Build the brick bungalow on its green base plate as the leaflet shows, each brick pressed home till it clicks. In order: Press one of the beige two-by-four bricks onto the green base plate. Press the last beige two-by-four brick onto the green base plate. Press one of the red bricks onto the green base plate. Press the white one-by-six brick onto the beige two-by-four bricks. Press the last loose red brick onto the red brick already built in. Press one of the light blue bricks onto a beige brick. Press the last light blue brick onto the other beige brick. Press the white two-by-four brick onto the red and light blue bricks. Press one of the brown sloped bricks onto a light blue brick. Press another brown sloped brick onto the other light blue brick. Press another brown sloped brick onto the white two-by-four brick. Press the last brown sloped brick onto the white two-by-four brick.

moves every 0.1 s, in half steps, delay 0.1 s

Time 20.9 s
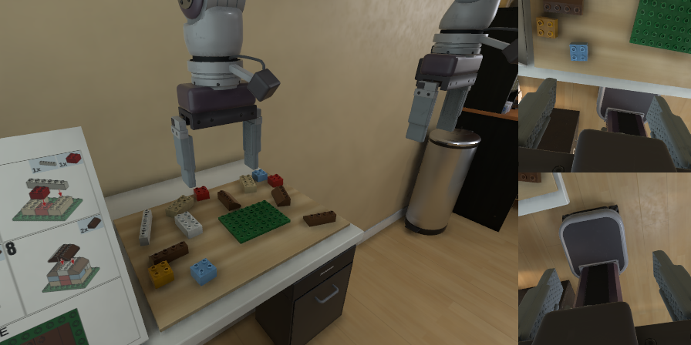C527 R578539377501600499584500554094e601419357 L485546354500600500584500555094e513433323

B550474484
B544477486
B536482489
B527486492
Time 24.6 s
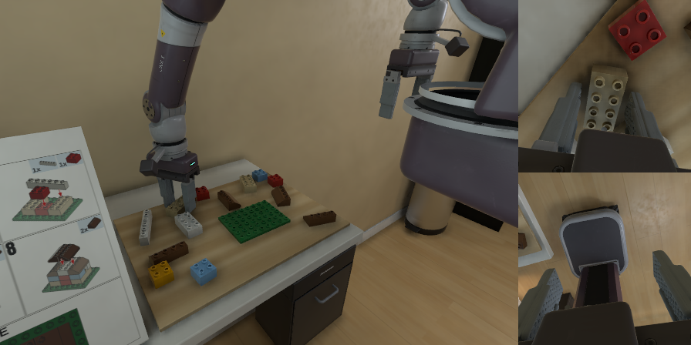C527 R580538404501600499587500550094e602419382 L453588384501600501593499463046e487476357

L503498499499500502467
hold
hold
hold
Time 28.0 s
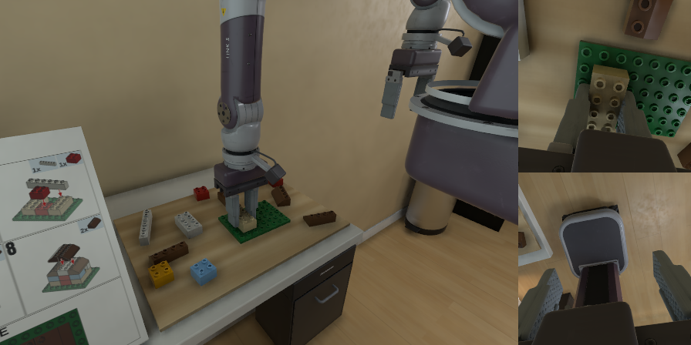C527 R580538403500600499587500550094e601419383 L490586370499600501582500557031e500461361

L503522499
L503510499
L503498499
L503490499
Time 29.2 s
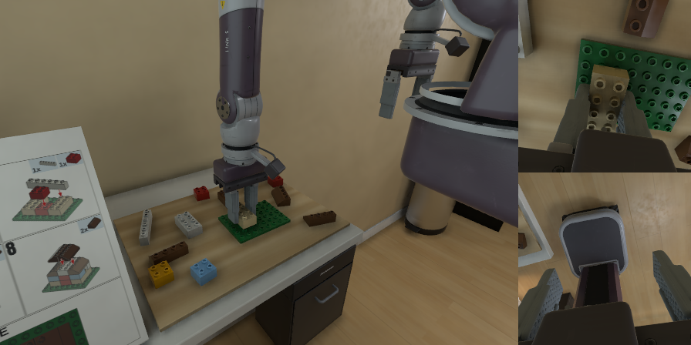C527 R580538404501600499587500550094e602419382 L490584370500600500582500557031e500458360

L500506500
L500510500
L500512500
L503520499
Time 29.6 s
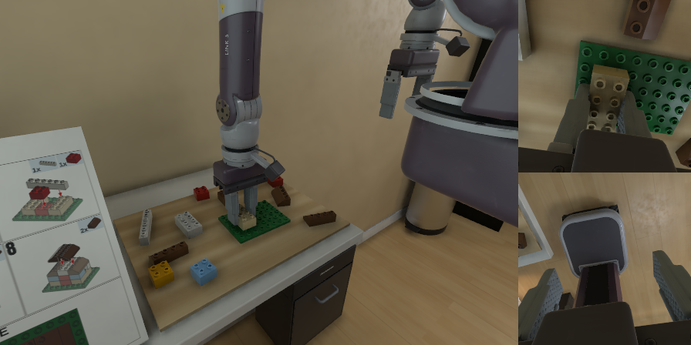C527 R580538404501600499587500550094e602419382 L490586370500600500582500557031e500461360

L504526498
L504524498
L500500500500500500500
hold
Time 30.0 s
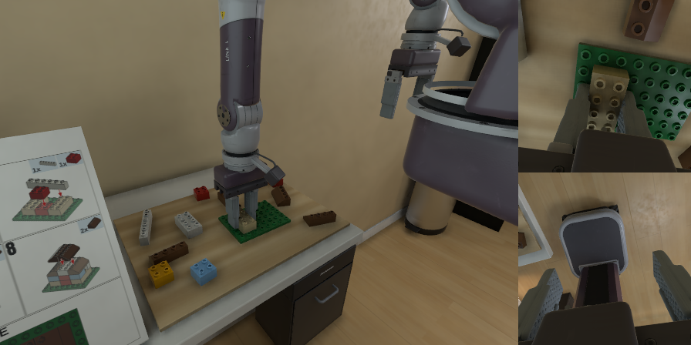C527 R580538403500600499587500550094e601419383 L490587370500600500582500557031e500462361

hold
hold
hold
hold
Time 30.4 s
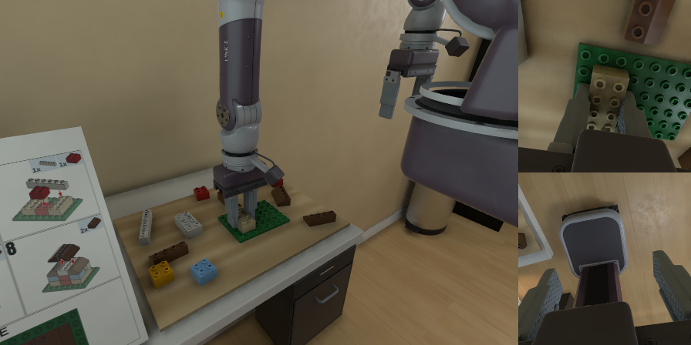C527 R580538404501600499587500550094e601419383 L490587370500600500582500557031e500462361

hold
L501502498500500500515
L501502498500500500506
hold
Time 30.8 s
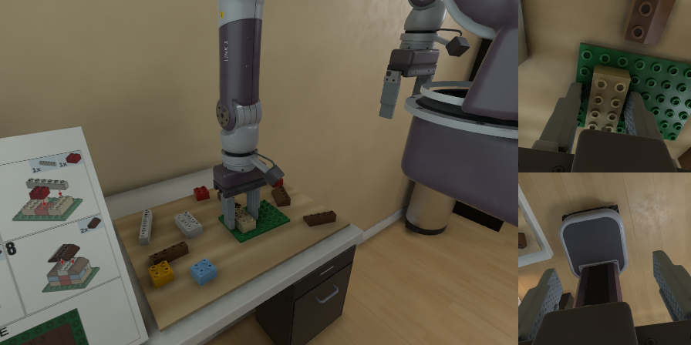C527 R580538404501600499587500550094e601419383 L490587370500600500582500557045e500462361

hold
hold
hold
hold
L501476498
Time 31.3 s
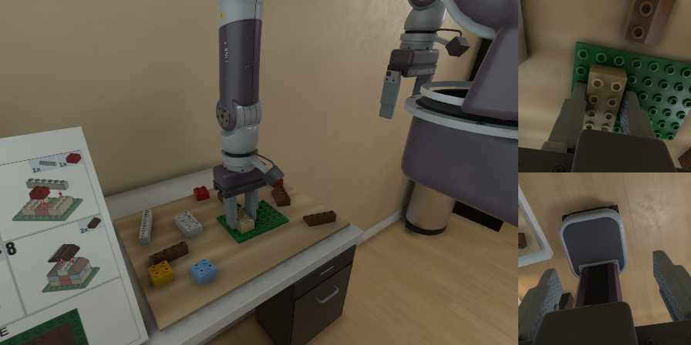C527 R580538404501600499587500550094e601419383 L490587370500600500582500557037e500462361

L501452503
L502444520500506500500
L504452540498510499509
L507464565498516499500
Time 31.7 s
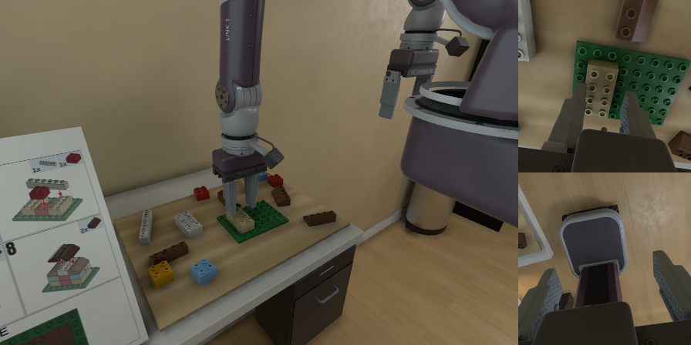C527 R580538403501600499587500550094e601419382 L490578375500600500584500554046e503454360

L505474588500520500500
L506486597500522500500
L506496597500522500500
L507504596502522501500
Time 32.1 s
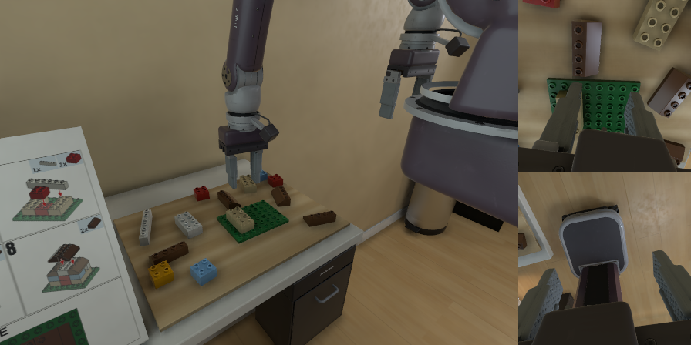C527 R580538404501600499587500550094e601419382 L491574394500600499592500540046e509456368

L506510586502520501500
L506516571503518499500
L504520554503514499500
L503520530
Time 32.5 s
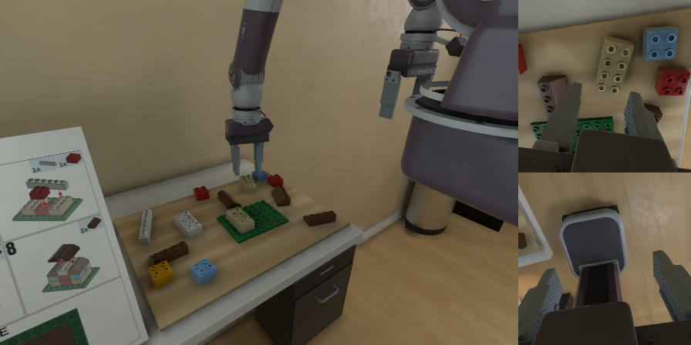C527 R580538404501600499587500550094e602418382 L492577410500600499596500528046e512464374

L500518512502502501500
L501512503
L501504498
hold
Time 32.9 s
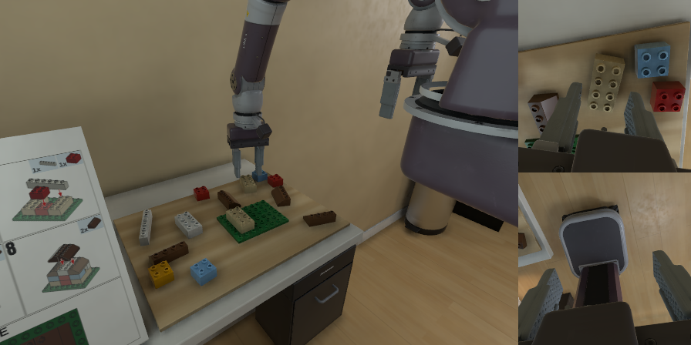C527 R580538404501600499587500550094e602418382 L492580412500600500596500527046e513468375

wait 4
L499500497
hold
hold
hold
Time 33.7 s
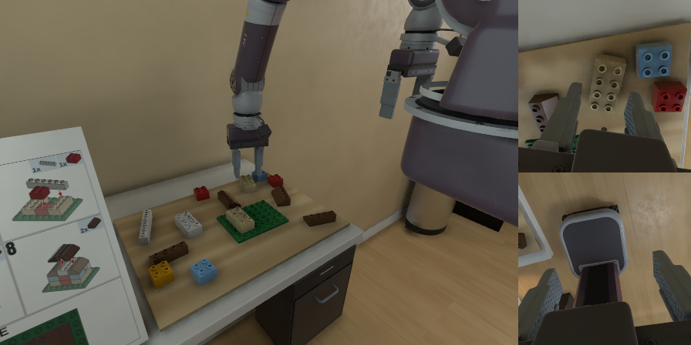C527 R580538404501600499587500550094e602418382 L491580412500600500596500527046e512468375

L503514499
L502532501
L502538501
L501532498
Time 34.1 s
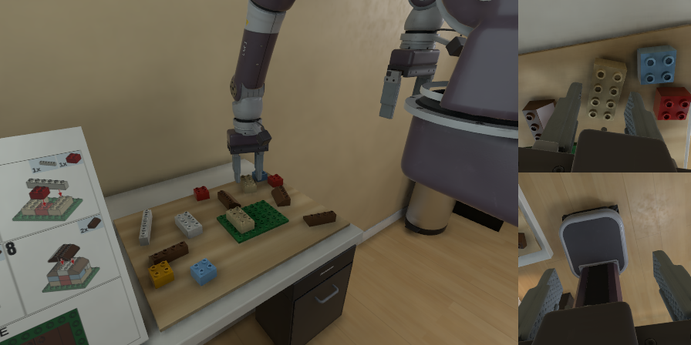C527 R580538404501600499587500550094e602418382 L492586412500600500596500527046e512473376

L501516498
hold
hold
L501498498500500500467
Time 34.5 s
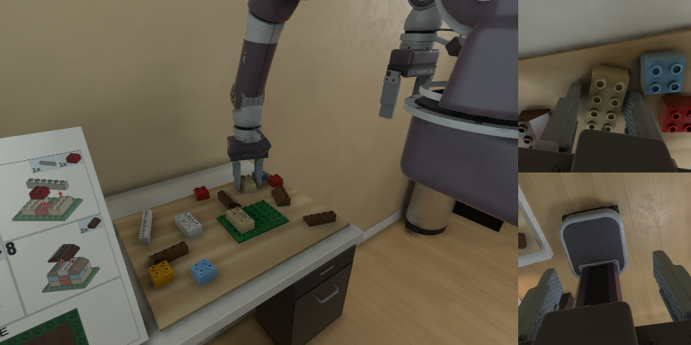C527 R580538404501600499587500550094e602418382 L492588412500600500596500527046e512475376

hold
hold
hold
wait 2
L501476498
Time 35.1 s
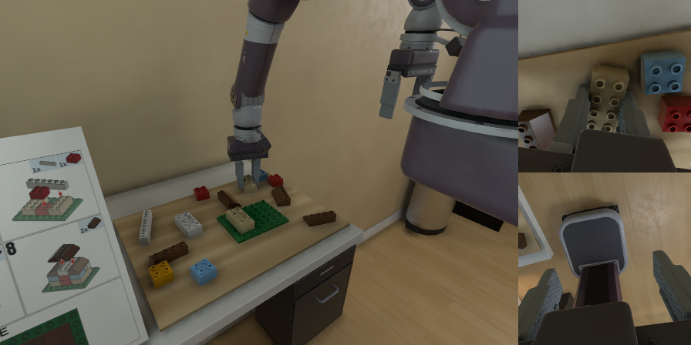C527 R580538404501600499587500550094e602419382 L491588412500600500596500527031e512475376

L502452497
L507438481500494500500
L515438460500486500500
L525450428499480497500
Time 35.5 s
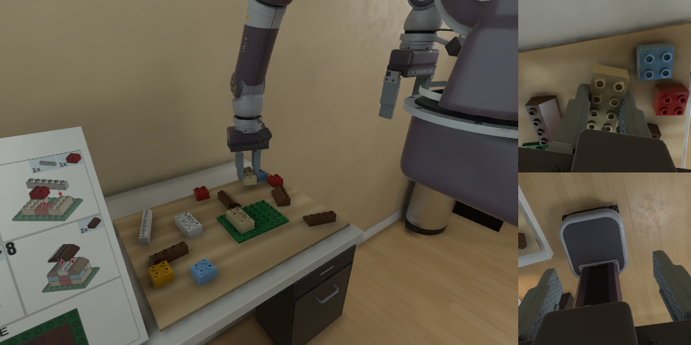C527 R580539404501600499587500550094e601419382 L492579410499600501596500530031e513463373

L533466403499474497500
L537486394498470499500
L535504400498472499500
L529520417498476499500
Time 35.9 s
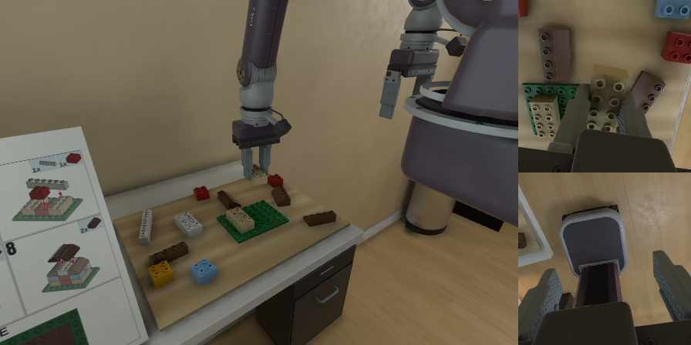C527 R580538404501600499587500550094e601419383 L499574390500600501588500547031e513452366

L520526440498482499500
L513526463498490499500
L505520484
L503510495
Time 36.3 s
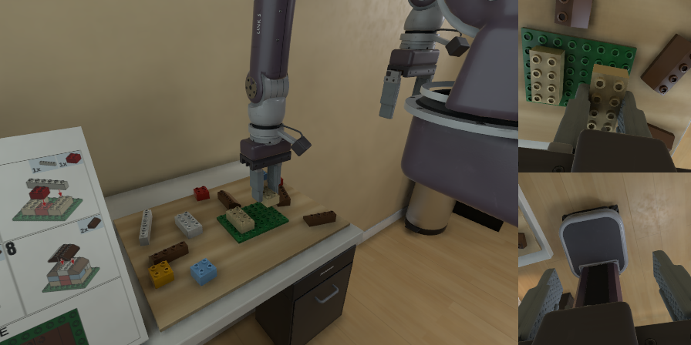C527 R580538404501600499587500550094e601419383 L503579380501600500583499556031e512455366

hold
hold
hold
L499506497
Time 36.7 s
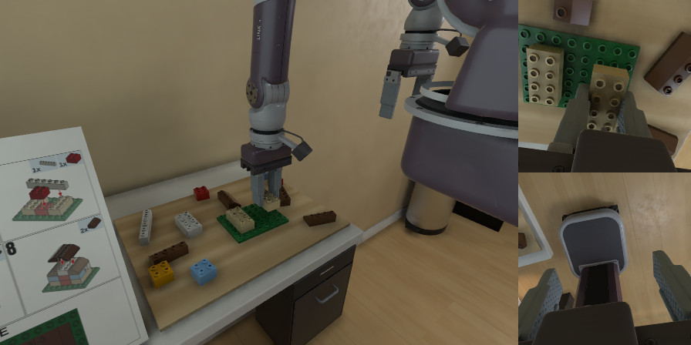C527 R580538404501600499587500550094e601419383 L503580380500600500583500556031e512455366

L499516497
L499522497
L501522498
L501520498
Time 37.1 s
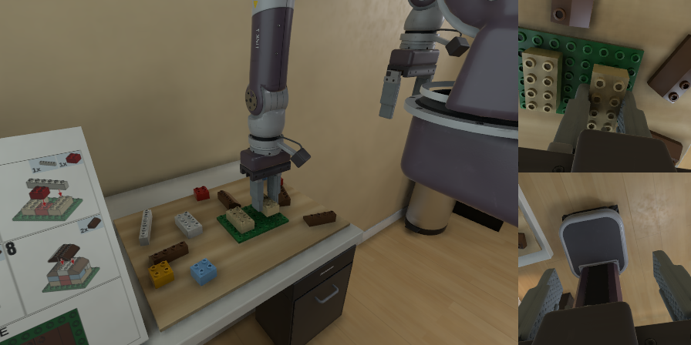C527 R580538404501600499587500550094e601419383 L502584379501600500583500556031e511459367

L501516498
L501520498
L501524498
L501526498
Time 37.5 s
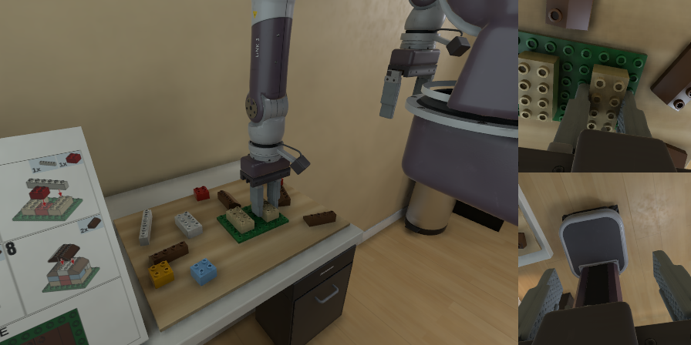C527 R580538403500600499587500550094e601419383 L502587379500600501583500556031e510462368

hold
L501520498500498500500
hold
hold
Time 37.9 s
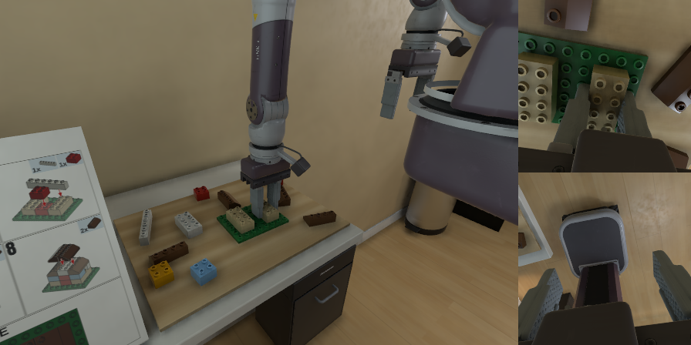C527 R580538403500600499587500550094e601419383 L502587379500600501583500556031e510462368

L501510498
L501502498500500500515
L501500498500500500506
hold
hold
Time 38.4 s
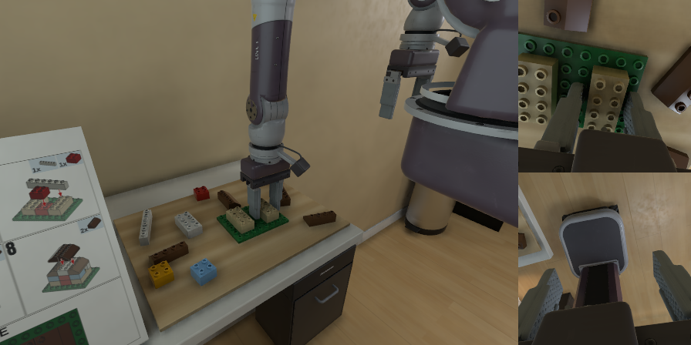C527 R580539404501600499587500550094e601419383 L502587380500600501583500556037e510462368

hold
hold
hold
L501474498
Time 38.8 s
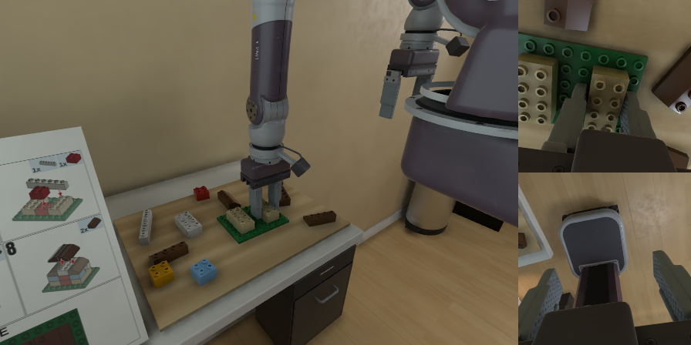C527 R580538404501600499587500550094e602419382 L502587379500600501583500556037e510462368

L503450502
L506442525500502500500
L511448551498506499509
L517462588498512499500
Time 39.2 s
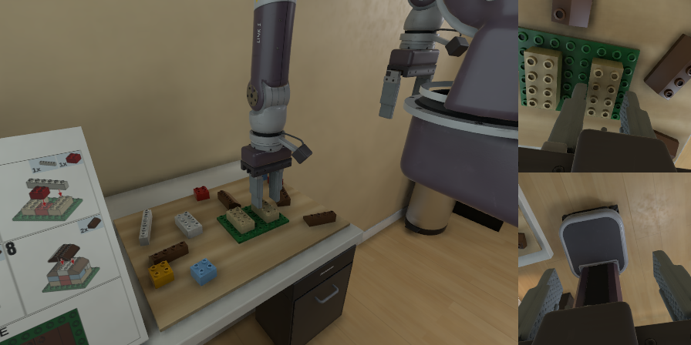C527 R580538403501600499587500550094e602419382 L503578383500600501583500556037e514453367

L522480610500514500500
L524496615500514500500
L522506610500514500500
L520516590502514501500
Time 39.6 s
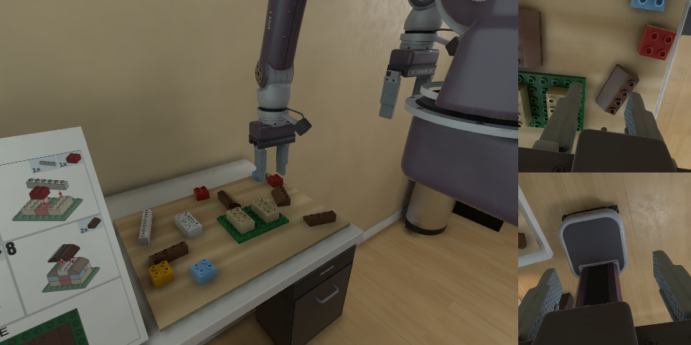C527 R580538404501600499587500550094e601419382 L507575405500600499588500547046e522458375

L514520565503510499500
L509522536
L503520514
L501512503
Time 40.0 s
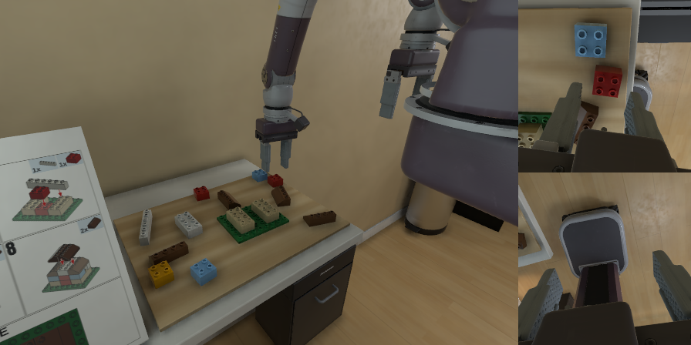C527 R580538404501600499587500550094e602418382 L510579417500600499591500542046e524466379

hold
hold
hold
L503516495500496500500
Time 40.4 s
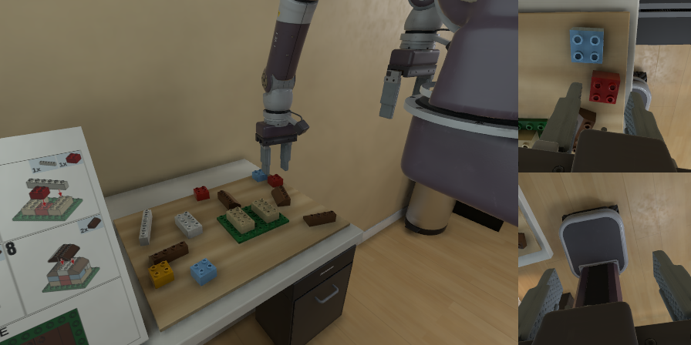C527 R580538404501600499587500550094e602418382 L510580418500600500591500542046e524466379

L504534493500492500500
L504538493502492501500
L502532497
L501518498
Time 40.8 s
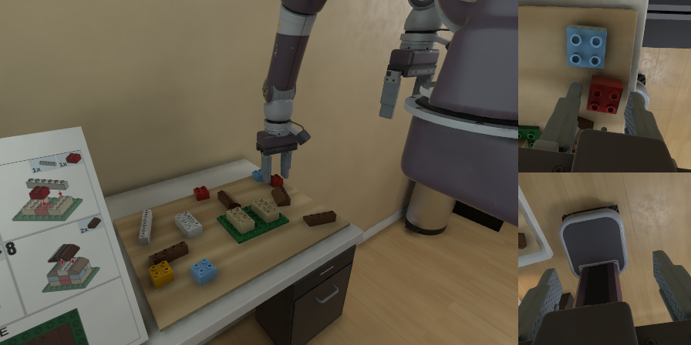C527 R580538404501600499587500550094e602418382 L510587417500600500589500546046e524472380

hold
hold
L501498498500500500467
hold
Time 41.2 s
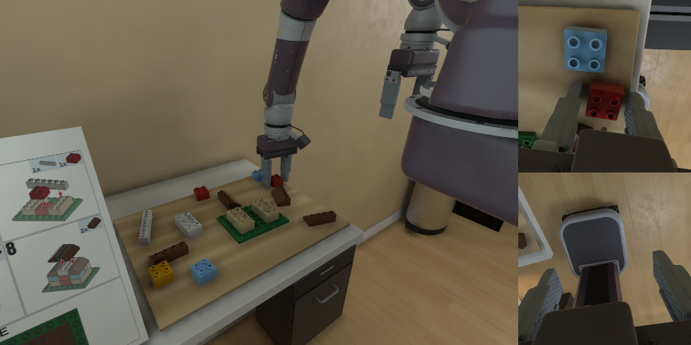C527 R580538404501600499587500550094e602418382 L510588417500600500589500546032e524473380

hold
hold
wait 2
L499478497
L499460495500504500500
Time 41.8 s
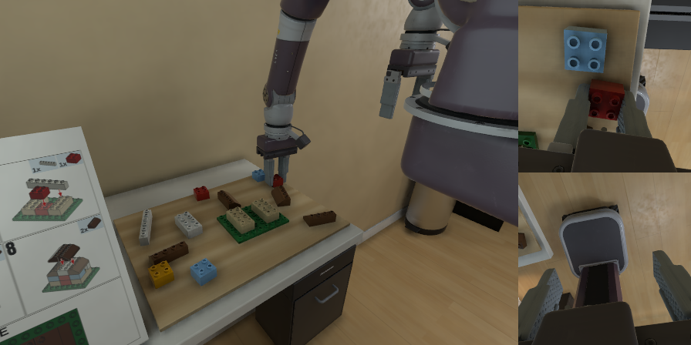C527 R580539404501600499587500550094e602419382 L510587417500600500589500546031e524472380

L494452475500522500500
L488458451498544499500
L480466422498568499500
L472476403497586501500
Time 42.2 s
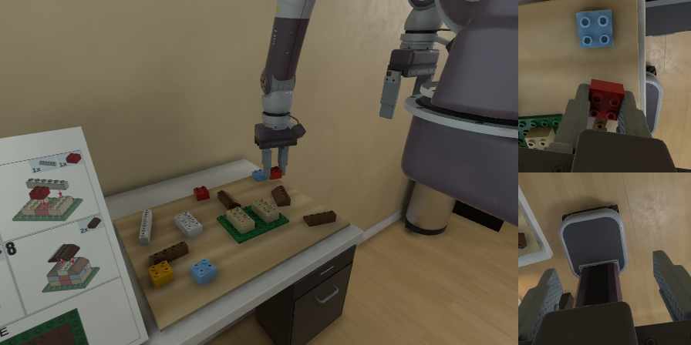C527 R580539404501600499587500550094e602419382 L508578407500600501598500517031e521460375

L471484393499594502500
L472490392498596499500
L472496396498596499500
L473502402499592502500
